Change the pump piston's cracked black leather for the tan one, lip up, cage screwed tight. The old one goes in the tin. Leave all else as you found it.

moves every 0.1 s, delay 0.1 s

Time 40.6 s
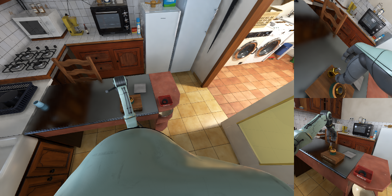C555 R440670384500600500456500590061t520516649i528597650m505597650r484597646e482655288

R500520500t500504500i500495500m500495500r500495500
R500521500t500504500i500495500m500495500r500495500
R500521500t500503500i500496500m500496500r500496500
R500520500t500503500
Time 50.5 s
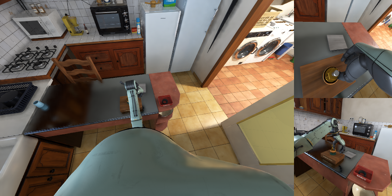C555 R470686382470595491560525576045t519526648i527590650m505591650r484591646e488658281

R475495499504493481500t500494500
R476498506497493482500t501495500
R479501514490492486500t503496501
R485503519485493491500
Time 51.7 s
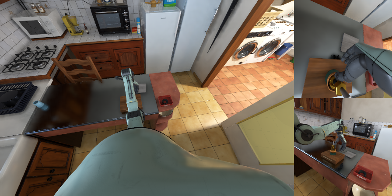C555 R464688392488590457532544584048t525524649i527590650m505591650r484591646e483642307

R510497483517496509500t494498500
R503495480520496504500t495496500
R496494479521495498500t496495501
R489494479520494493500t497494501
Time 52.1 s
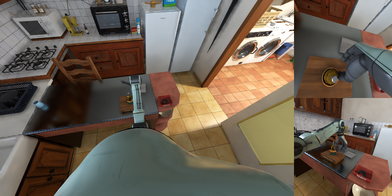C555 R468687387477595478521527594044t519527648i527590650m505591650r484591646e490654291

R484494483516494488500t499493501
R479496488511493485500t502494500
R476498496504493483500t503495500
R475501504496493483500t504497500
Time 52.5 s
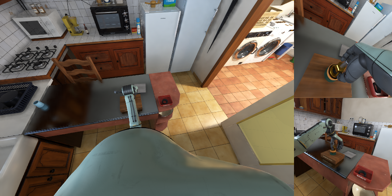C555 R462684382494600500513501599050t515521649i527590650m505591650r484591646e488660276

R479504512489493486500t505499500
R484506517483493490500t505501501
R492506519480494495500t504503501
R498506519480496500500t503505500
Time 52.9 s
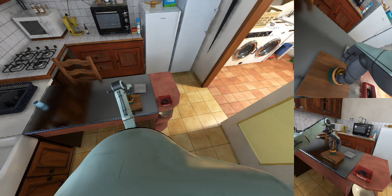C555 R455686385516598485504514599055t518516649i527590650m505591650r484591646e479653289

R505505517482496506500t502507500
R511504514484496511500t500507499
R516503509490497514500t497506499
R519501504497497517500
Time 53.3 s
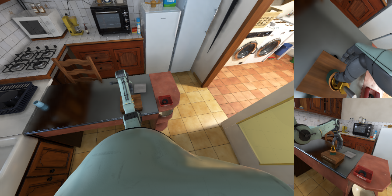C555 R456688391512590458495542590050t525521649i527590650m505591650r484591646e479641307

R520498496505497518500t494501500
R518496489512497516500t493498500
R512495483517496512500t495496500
R505494480519495508500
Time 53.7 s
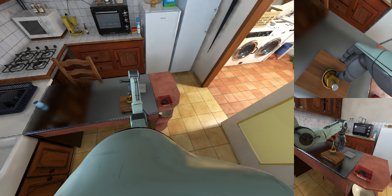C555 R462688391492593463481535592045t520527648i527590650m505591650r484591646e488646303

R499495478520495503500t497494501
R493495478520494497500t499494501
R486496480517493492500t501494501
R480498484512493487500
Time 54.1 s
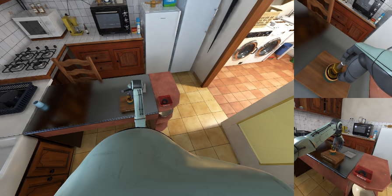C555 R462685384490599491472506596048t516523649i527590650m505591650r484591646e492658283

R477501492505493484500t503496500
R476504500497493482500t504498500
R478506507490494483500t505500500
R483507513485495486500t505503500
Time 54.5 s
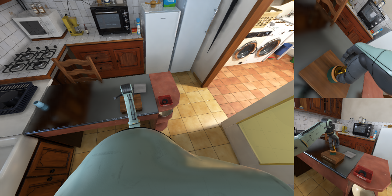C555 R454685382514599499462506592054t516517649i527590650m505591650r484591646e486658280

R488506515482495491500t504505500
R495505516482496496500t502506500
R501504516483497500500t500506500
R508503515485496506500t498506499
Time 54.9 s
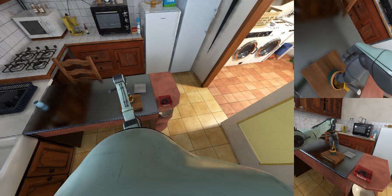C555 R450688386529592476458535584053t523518649i527590650m505591650r484591646e478647299

R513501513488496512500
R518499507494497516500t495502499
R520497501501497519500t494499500
R520495493508496520500t494497501
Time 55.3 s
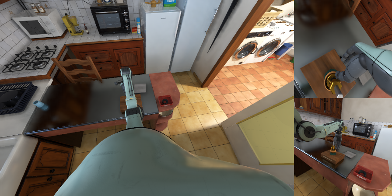C555 R454688391519590461448543574045t523527648i527590650m505591650r484591646e482638311

R517494486513496518500t496495501
R511494481517495513500t497494501
R506495478519495509500
R498496476519494502500t500494500
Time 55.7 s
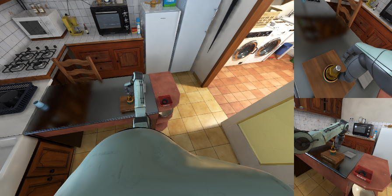C555 R459686388497598478435515575046t517525648i527590650m505591650r484591646e492649299

R491498476517493495500t502495500
R484500481513493489500t503496500
R481502486508493486500t504498500
R492496491502496495500t505500500
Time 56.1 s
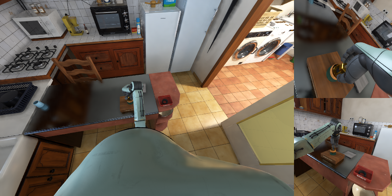C555 R457685381501600501429500570052t515520648i527590650m505591650r484591646e491658282

R507488493497499507500
R516486497495500509500t503503500
R516490501496500506500t500503500
R509495501
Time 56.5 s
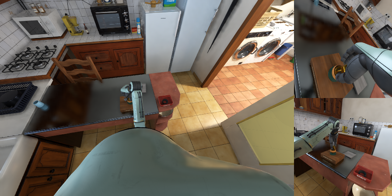C555 R457682377503600503425500566053t520519648i527590650m505591650r484591646e493658281

hold
hold
hold
Rt500501500i500497499m500499500r500498500
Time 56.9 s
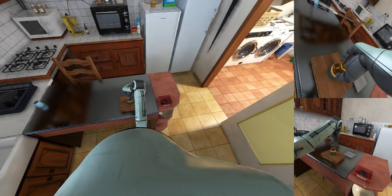C555 R460680377500600501425500566050t520521648i527590650m505591650r484591646e494658283

Rt500504500i500494499m500495500r500495500
Rt500504500i500494500r500495500
Rt499504500m500495500r500494500
Rt499504500i500496500m500495500r500494500
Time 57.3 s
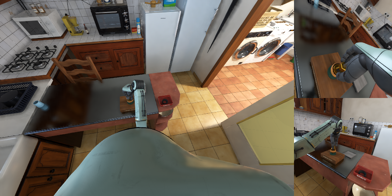C555 R459680377500600500425500566043t520524649i527585650m505587650r484587646e493658283

Rt500504500i500495500m500495500r500494500
Rt500504500i500495500m500495500r500494500
Rt500504500i500495500m500495500r500494500
Rt500504500i501500500m500501500r500494500
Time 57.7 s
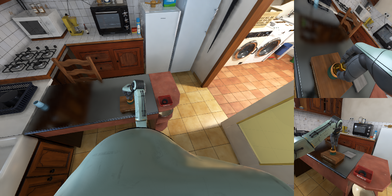C555 R459680377500600501425500566033t519528649i527580650m505581650r484580646e493658283

R500500500t500504500i500501500m500501500r500494500
Rt500505500r500494500
Rt500505500r500494500
Rt500505500r500494500
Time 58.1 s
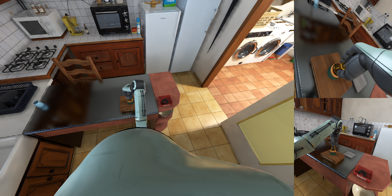C555 R459680377500600500425500566028t520533649i527581650m505581650r484572646e493658283

Rt501512497i500491498m500496499r500505500
Rt503526491i500483495m500492497
Rt505539482i499476491m500488495
R500500500500501500500t504538483i499477492
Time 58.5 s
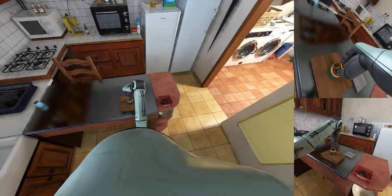C555 R459680377500600500425500566024t520536649i527579650m505580650r484573646e493658283

R499499501500510500500t505538483i499476491m501488496r500499500
R499499502500521500500
R499499502500530500500
R499499501500535500500
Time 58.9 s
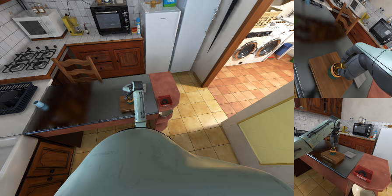C555 R459680377500600500437500577022t520537648i527579650m505579649r484574646e492659280

R499499502500536500500
R499499502500536500500
R500499502500534499500
R500499502500532499500
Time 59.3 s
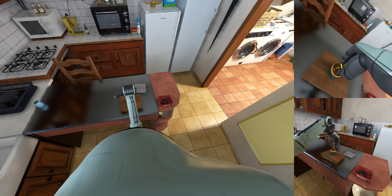C555 R459680378499600499478500598022t519537648i527579650m505579649r484574646e489661275

R501499502501528499500
R501499503500525499500
R502499502500523500500
R503499502500521500500t513538483i498478492
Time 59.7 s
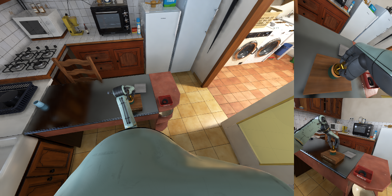C555 R459680378500600500528500596021t514538648i528577649m505580649r484574646e484660276

R503499502500518499500
R503499502499517499500
R504499501499515500500t517539483m501487495
R504499501499513499500
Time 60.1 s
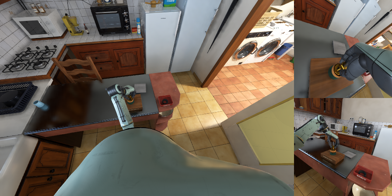C555 R459680378499600501552500585021t511538647i528576649m505580650r484574646e481658279

R504499500499509499500
Rt520539483
hold
hold
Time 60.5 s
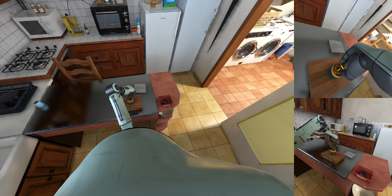C555 R459680378500600501561499579021t512537648i528576649m506579649r484574646e479657280

Rt514527491i499486496m500493498
R503499501499500500500t503506498i500497499m500498499
R502500501499499500500t500499500i500501500m500501500
R502500501499499500500r500501500
R502499500499499500500t500501500i499502500m500502500r500502500
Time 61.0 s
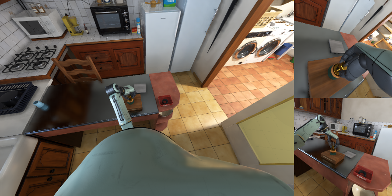C555 R459680378500600501560500580024t511534648i529577649m505579649r484574646e479657280

R501499500499499500500t500501500r500502500
R500493500t500499499i500504500m500504500r500504500
R500485500500499500500t504492499i500508500m500507500r500510500
R500476500500494500500t507487500i500511500m500510500r500512500
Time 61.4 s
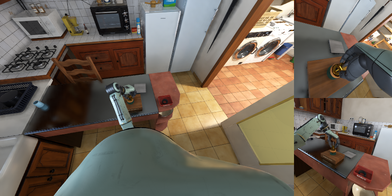C555 R459678378500600500559500581029t511533648i528580649m505582649r484577646e479657281

R500470500500489500500t507487501i499512501m500511501r500512500
R500468500500487500500t504490501i499512501m500511501r500512500
R501468499499487500500t502491500i500511500m500511500r500512500
R506468501500489500500t501492501i500509500m500509500r500510500
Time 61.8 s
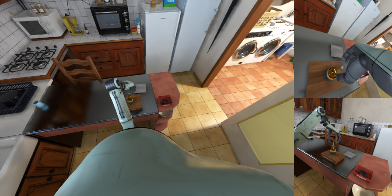C555 R459665378500600500545500589059t519518648i527596650m505596650r484594646e479656284

R512470503500491500500i500504500m500505500
R521475506499494500500t500498500m500501500
R526481507i500499500m500498500
R522488506
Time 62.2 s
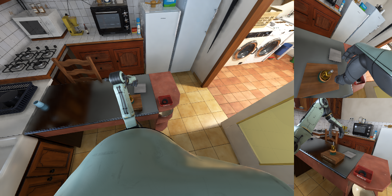C555 R466652380500600500534500594071t520512649i527602650m505603650r484601646e480653290

R514493504500500500500
R506496502
hold
hold
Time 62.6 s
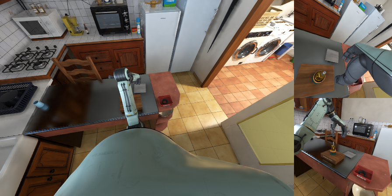C555 R471650382500600500534500594070t519512648i527601650m505601650r484601646e483652293

hold
hold
hold
hold
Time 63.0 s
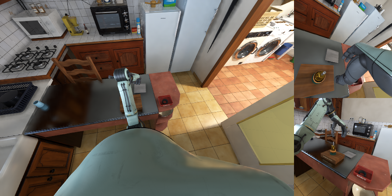C555 R471650382500600500534500594070t519512648i527601650m505601650r484601646e483652293

hold
hold
hold
hold
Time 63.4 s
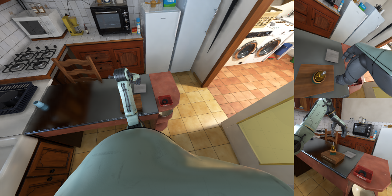C555 R471650382500600500534500594070t519512648i527601650m505601650r484601646e483652293

done
